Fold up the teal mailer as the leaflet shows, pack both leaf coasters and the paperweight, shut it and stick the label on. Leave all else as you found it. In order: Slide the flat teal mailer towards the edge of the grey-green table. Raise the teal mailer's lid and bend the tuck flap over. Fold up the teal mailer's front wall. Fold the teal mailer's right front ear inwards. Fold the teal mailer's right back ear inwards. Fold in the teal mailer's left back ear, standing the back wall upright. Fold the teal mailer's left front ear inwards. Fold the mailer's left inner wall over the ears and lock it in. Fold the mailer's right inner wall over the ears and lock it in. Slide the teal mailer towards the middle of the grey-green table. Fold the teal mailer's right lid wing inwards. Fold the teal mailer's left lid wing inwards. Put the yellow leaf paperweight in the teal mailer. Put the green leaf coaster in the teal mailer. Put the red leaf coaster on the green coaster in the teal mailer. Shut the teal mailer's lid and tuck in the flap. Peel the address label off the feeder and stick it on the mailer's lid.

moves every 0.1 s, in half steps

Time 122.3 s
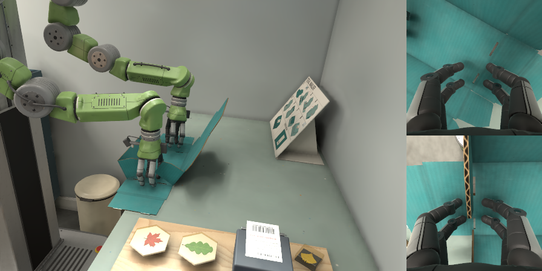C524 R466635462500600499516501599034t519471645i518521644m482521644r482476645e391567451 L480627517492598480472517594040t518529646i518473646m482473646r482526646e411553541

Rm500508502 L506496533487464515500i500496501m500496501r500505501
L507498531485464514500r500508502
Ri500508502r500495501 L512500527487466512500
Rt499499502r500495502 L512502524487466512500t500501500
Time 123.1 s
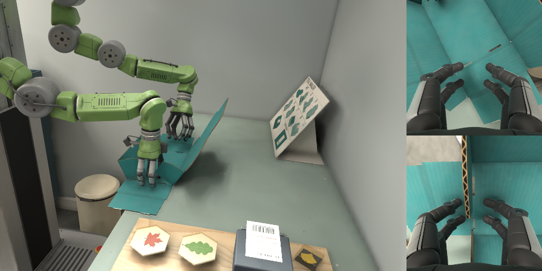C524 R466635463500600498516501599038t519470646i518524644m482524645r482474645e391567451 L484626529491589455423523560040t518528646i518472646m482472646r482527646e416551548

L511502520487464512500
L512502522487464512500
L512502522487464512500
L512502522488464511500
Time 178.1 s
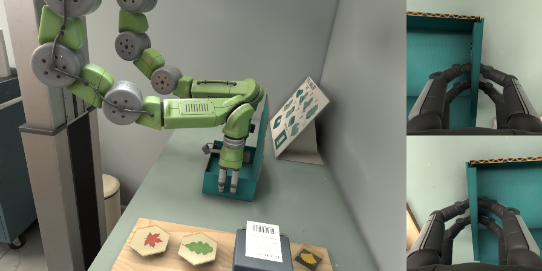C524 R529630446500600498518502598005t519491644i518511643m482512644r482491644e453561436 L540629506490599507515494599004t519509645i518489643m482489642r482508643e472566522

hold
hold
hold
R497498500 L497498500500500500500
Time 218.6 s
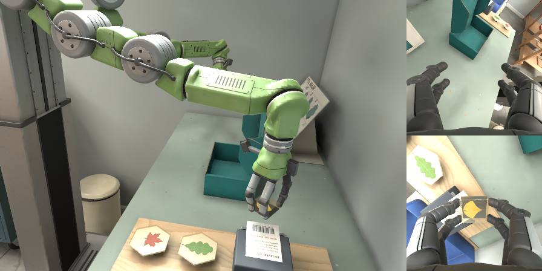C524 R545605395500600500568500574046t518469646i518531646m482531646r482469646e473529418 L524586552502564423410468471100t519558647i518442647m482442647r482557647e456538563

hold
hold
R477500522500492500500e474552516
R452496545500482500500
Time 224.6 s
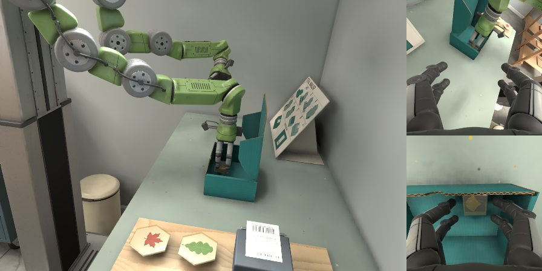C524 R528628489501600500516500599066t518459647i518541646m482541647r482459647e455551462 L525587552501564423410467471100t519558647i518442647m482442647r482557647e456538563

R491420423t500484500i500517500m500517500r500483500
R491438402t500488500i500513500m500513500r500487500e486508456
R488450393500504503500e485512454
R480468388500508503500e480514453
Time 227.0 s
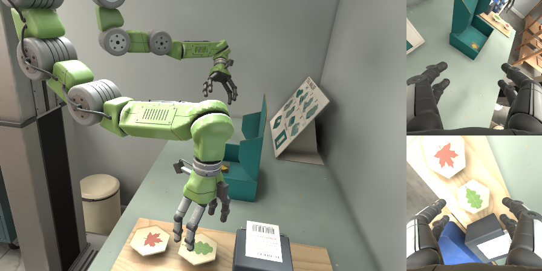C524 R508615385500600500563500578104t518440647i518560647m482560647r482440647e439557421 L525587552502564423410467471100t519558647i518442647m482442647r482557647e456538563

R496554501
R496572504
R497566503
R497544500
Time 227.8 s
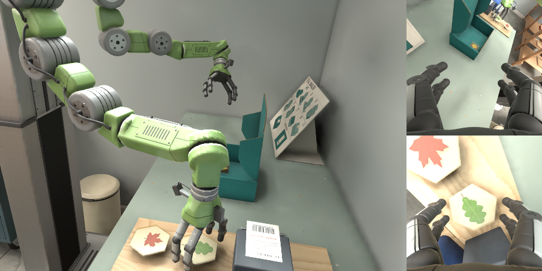C524 R507630385500600500563500578104t518440647i518560647m482560647r482440647e439561421 L525587552502564423410467471100t519558647i518442647m482442647r482557647e456538563

hold
R499498501
R500498503
hold
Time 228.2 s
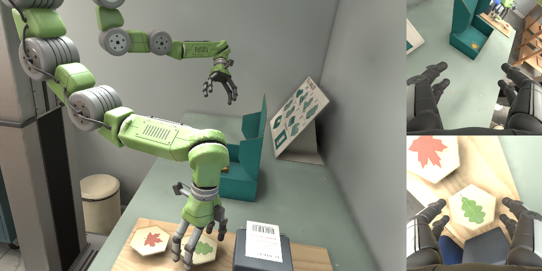C524 R507630385500600500563500578104t518440647i518560647m482560647r482440647e439561421 L525587552502564423410467471100t519558647i518442647m482442647r482557647e456538563

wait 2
Rt500507500i500495500m500496500r500504500 L497498500
hold
Rt500505500i500495500m500496500r500504500
Rt500501500i500495500m500496500r500505500
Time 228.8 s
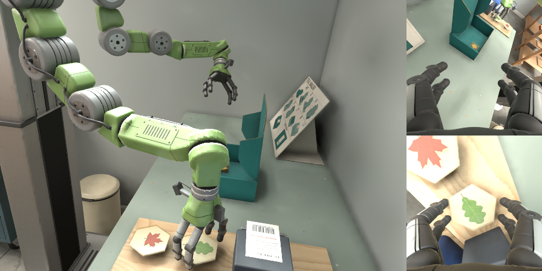C524 R507630385500600500563500578092t518446647i518555647m482556647r482444647e439561421 L525587552502564423410467471100t519558647i518442647m482442647r482557647e456538563

Ri500495500m500496500
Rt500501500i500495500m500496500r500505500
Rt500502500i500495500m500496500r500505500
Rt500503500i500495500m500495500r500505500
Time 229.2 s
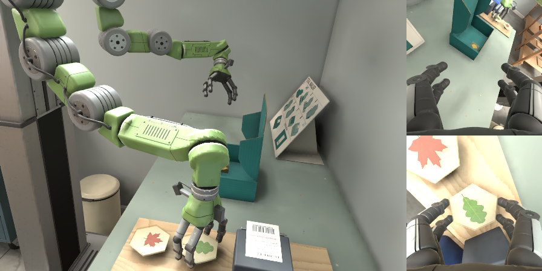C524 R507630385500600500563500578086t518448647i518549647m482551647r482449647e439561421 L525587552502564423410467471100t519558647i518442647m482442647r482557647e456538563

Rt500503500i500495500m500495500r500501500
Rt500504500i500500501m500495500
Ri500493500m500494500r500507500
Rt500511500i500482499m500484499r500519499
Rt500518499i500472496m500474497r500528497
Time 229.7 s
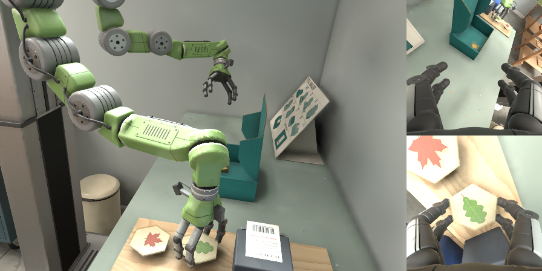C524 R507630385500600500563500578082t518449647i518548647m482548647r482450646e439561421 L525587552502564423410467471100t519558647i518442647m482442647r482557647e456538563

Rt500519499i500472496m500473497r500529497
Rt500518499
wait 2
R500470503e501502501
R501442513500498500500
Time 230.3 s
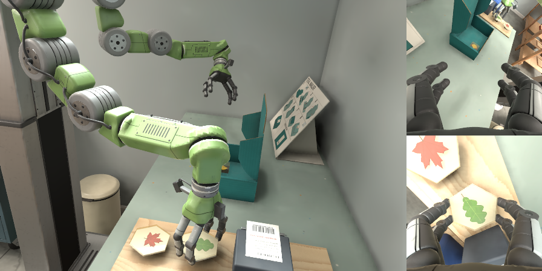C524 R508626386500600500563500578081t518450647i518547646m482548646r482451646e439561422 L525587552502564423410467471100t519558647i518442647m482442647r482557647e456538563

R506434538500492500500
R509442568500486500500
R514452588501480501500
R517460597501478501500
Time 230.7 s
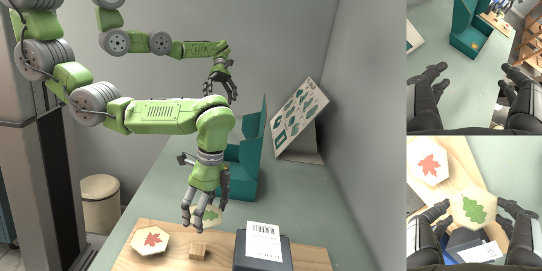C524 R510615400500600499554501584081t518450647i518547646m482548646r482451646e438560427 L525587552502564423410467471100t519558647i518442647m482442647r482557647e456538563

R518470601501476501500
R516478602501474501500
R518484604503474500500
R516486602503474500500
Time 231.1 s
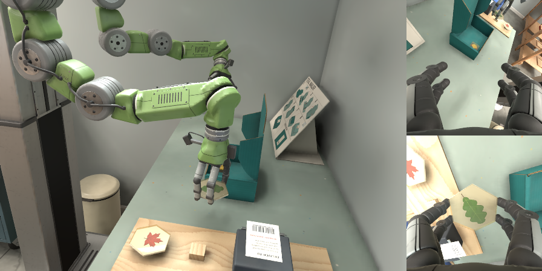C524 R514611421500600499538500592081t518450647i518547646m482548646r482451646e438559434 L525587552502564423410467471100t519558647i518442647m482442647r482557647e456538563

R518486604501474499500
R519488603500476500500
R525494600500480500500
R529502599501484499500
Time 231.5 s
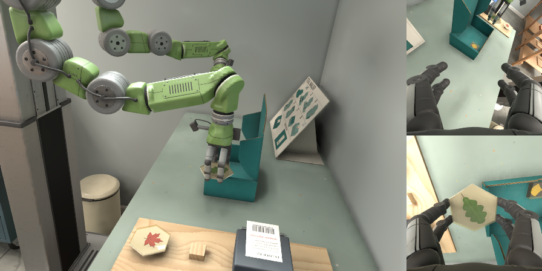C524 R519610443500600499523501597081t518450647i518547646m482548646r482451646e442557442 L525587552502564423410467471100t519558647i518442647m482442647r482557647e456538563

R534508597501490499500
R534510595501492499500
R534508595503492497500
R531508589502492496500
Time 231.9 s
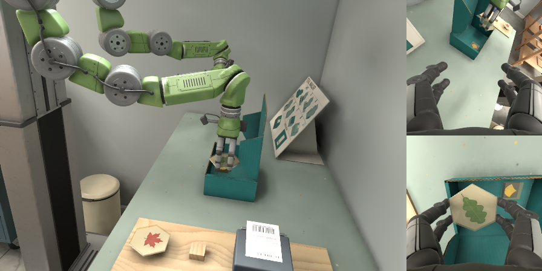C524 R527612463501600499517501599081t518450647i518547646m482548646r482451646e449554450 L525587552502564423410467471100t519558647i518442647m482442647r482557647e456538563

R519504556
R506500519
R499498499
hold
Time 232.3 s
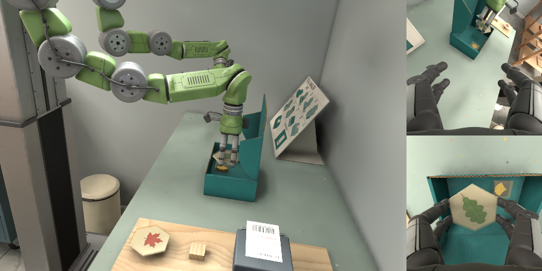C524 R529612468502600499515501599081t518450647i518547646m482548646r482451646e452552453 L525587552502564423410467471100t519558647i518442647m482442647r482557647e456538563

hold
hold
hold
R497498497
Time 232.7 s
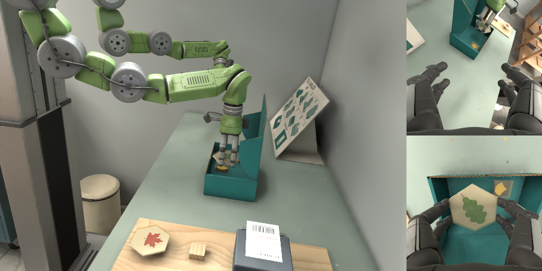C524 R529612468502600499515500599081t518450647i518547646m482548646r482451646e452552453 L525587552502564423410467471100t519558647i518442647m482442647r482557647e456538563

hold
hold
hold
R521534499
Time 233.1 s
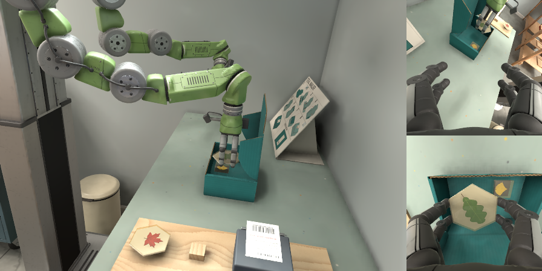C524 R529613468502600500515500599081t518450647i518547646m482548646r482451646e452552453 L525587552502564423410467471100t519558647i518442647m482442647r482557647e456538563

R544572500
R550588497
R541584494500500497500
R523566495
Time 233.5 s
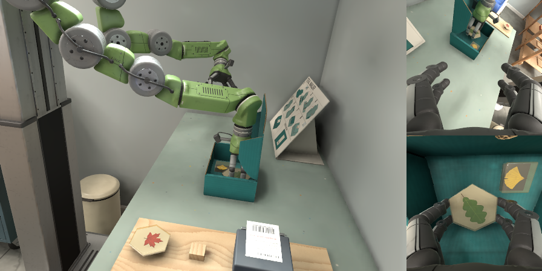C524 R538629468501600499516501599081t518450647i518547646m482548646r482451646e464547454 L525587552502564423410467471100t519558647i518442647m482442647r482557647e456538563

R506542497
R496518498
hold
hold
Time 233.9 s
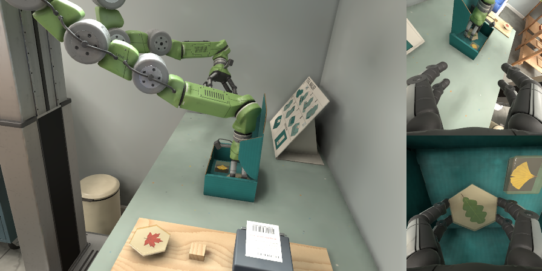C524 R539635468502600500516500599081t518450647i518547646m482548646r482451646e467545454 L524587552502564423410468471100t519558647i518442647m482442647r482557647e456538563

hold
R497504497t500514500i500480499m500480499r500522499
Rt500505500i500493500m500493500r500507500
R496502498t500499500i500501500m500501500r500499500
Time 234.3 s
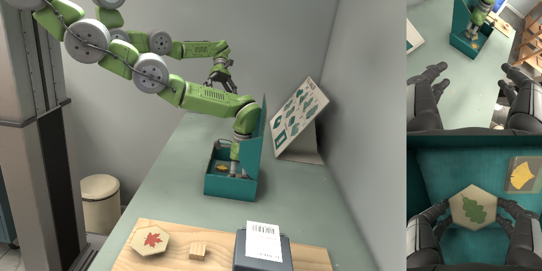C524 R540635468502600500515500599082t518449647i518547646m482548646r482450646e467545454 L524587552502564423410467471100t519558647i518442647m482442647r482557647e456538563

Rt500499500i500501500m500501500r500499500
Rt500499500i500502500m500502500r500499500
Rt500498500i500503500m500502500r500499500
Rt500495500i500508501m500506500r500495500
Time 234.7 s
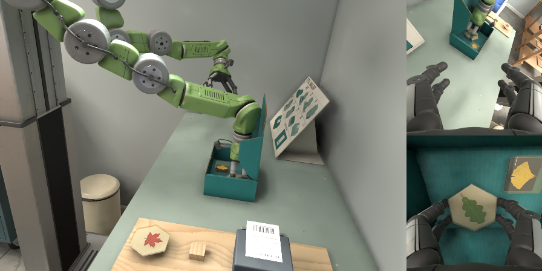C524 R540635468502600500515500599085t518447647i518548646m482550646r482448646e467545454 L525587552502564423410467471100t519558647i518442647m482442647r482557647e456538563

Rt500492500i500513501m500508500r500491500
Rt500496500i500515500
Ri500513500r500498500
Rt500501500i500509499
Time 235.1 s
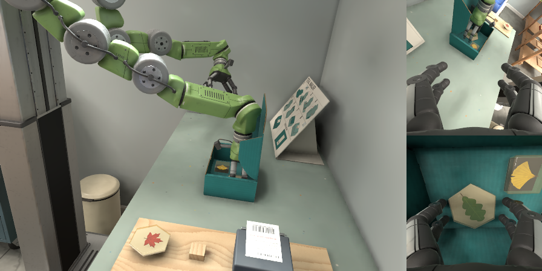C524 R540635468502600500515499599103t518441647i518560647m482557646r482440646e467545454 L525587552502564423410467471100t519558647i518442647m482442647r482557647e456538563

Rt500501500
hold
Ri500501500r500502500
Rt500502500i500497500r500501500
Ri500494500
Rt500504501i500494502m500496501r500505501
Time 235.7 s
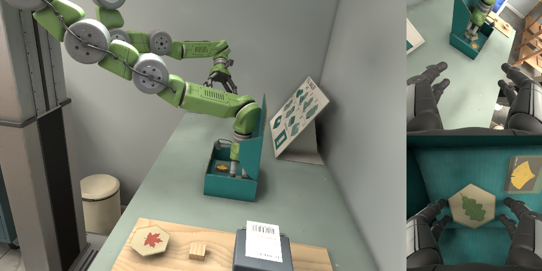C524 R540635468502600500515500599104t518441646i518562646m482557646r482442646e467545454 L525587552502564423410467471100t519558647i518442647m482442647r482557647e456538563

R494494500t500505501i500493502m500493501r500508501
R481460504t500503501i500495502m500496501r500505501e468532497
R466422507t500498500i500498500m500502500r500497500
R450400505t500495499i500502499m500507499r500493499
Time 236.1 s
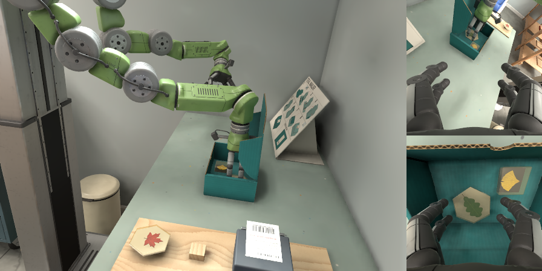C524 R537627469503600500515500599097t518444647i518557648m482554647r482447647e460552454 L525587552501564423410467471100t519558647i518442647m482442647r482557647e456538563

R442398497i500503499r500493499
R442418464500504503500
R447444429500510503500m500502500
R457472404500514503500
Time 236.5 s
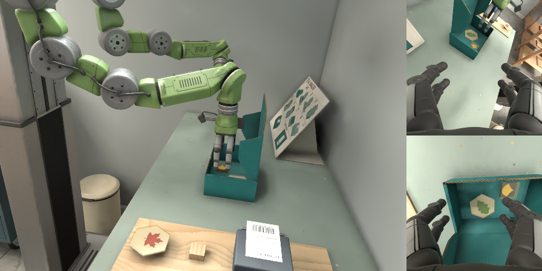C524 R524609460504600499520500598103t518440646i518560647m482560646r482440646e447556450 L524587552502564423410467471100t519558647i518442647m482442647r482557647e456538563

R461486391500516503500
R457496390501516504500
R450498394500518503500
R440504398500518503500
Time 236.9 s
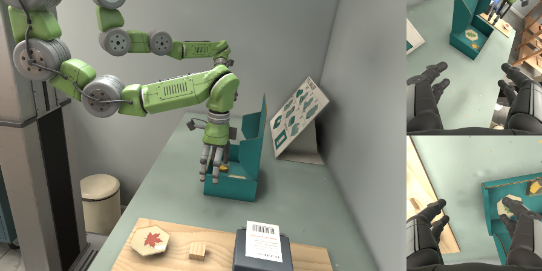C524 R517609440502600500530499595103t518440646i518560647m482560647r482440646e439559441 L525587552501564423410467471100t519558647i518442647m482442647r482557647e456538563

R431508403500520503500
R428512406500520503500
R430512407499520501500
R430512407499520501500
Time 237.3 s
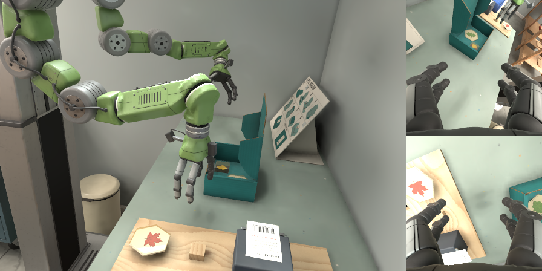C524 R501611418502600500545499589103t518440646i518560647m482560647r482440646e427563436 L525587552502564423410467471100t519558647i518442647m482442647r482557647e456538563

R427512407500522503500
R427512407500520503500
R428512408499520501500
R428512408499520501500
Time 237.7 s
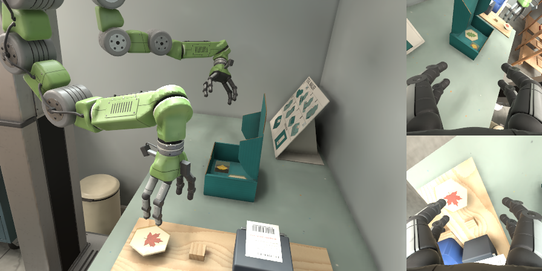C524 R486614399501600501558499582103t518440646i518560647m482560647r482440646e418565433 L525587552502564423410467471100t519558647i518442647m482442647r482557647e456538563

R432512413499520501500
R455506440499514501500
R481502477
hold
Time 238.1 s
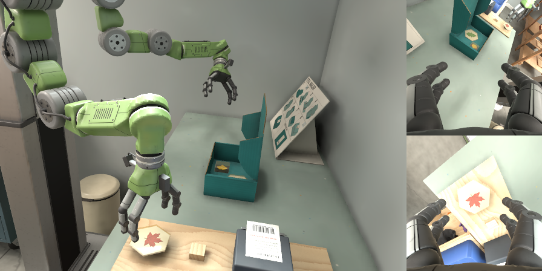C524 R478615389501600501564499577103t518440646i518560647m482560647r482440646e415565432 L525587552502564423410467471100t519558647i518442647m482442647r482557647e456538563

R499500501
R499504501
R499532501500498500500
R499566501500496500500
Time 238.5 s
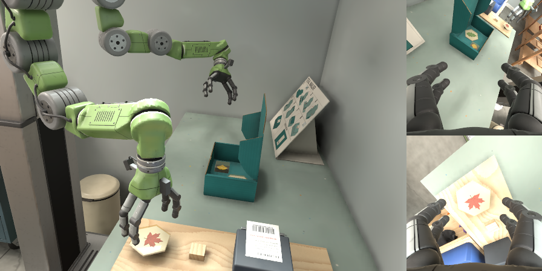C524 R478618389500600500564500577103t518440646i518560647m482560647r482440646e415566432 L525587552502564423410467471100t519558647i518442647m482442647r482557647e456538563

R500572500
R500558500
R500532500
R496512501
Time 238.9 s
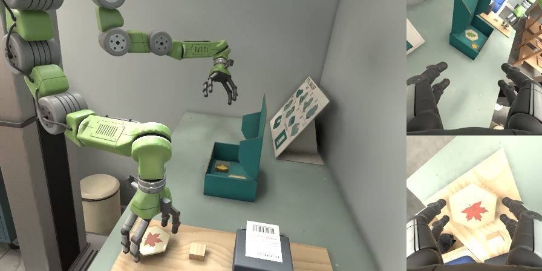C524 R478630389500600500563500578104t518440646i518560647m482560647r482440646e414569432 L525587552502564423410467471100t519558647i518442647m482442647r482557647e456538563

R497500500
hold
Rt500503500i500498500m500498500r500503500
Rt500506500i500495500m500495500r500506500
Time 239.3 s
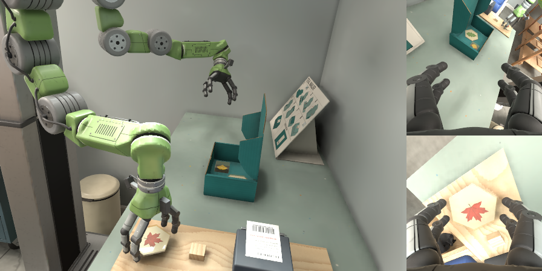C524 R478630389500600500563500578101t518442646i518559647m482559647r482441646e414570433 L525587552502564423410467471100t519558647i518442647m482442647r482557647e456538563

Rm500495500
Ri500495500m500495500r500506500
Ri500495500m500495500r500506500
Rt500501500i500495500m500495500r500506500
